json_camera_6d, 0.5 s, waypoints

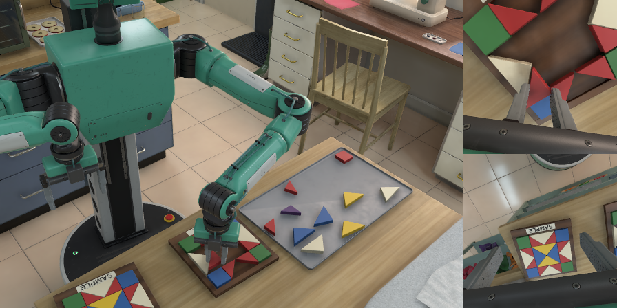R -364 99 1166, -4 78 62, 86 -29 41, 110. L -41 274 1299, -4 78 62, 99 11 -7, 30. Base. Camera 1853, 4 -79 -62
{"right": {"position": [-0.364, 0.099, 1.166], "rotation": [-0.502, -0.551, 0.667, 0.864, -0.287, 0.414], "gripper": 0.110}, "left": {"position": [-0.041, 0.274, 1.299], "rotation": [0.125, -0.612, 0.781, 0.991, 0.109, -0.074], "gripper": 0.030}, "base": [0.000, 0.000, 0.000]}

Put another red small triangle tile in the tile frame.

{"right": {"position": [-0.364, 0.099, 1.166], "rotation": [-0.502, -0.551, 0.666, 0.864, -0.286, 0.414], "gripper": 0.110}, "left": {"position": [-0.042, 0.277, 1.300], "rotation": [0.132, -0.611, 0.781, 0.990, 0.115, -0.078], "gripper": 0.024}, "base": [0.000, 0.000, 0.000]}
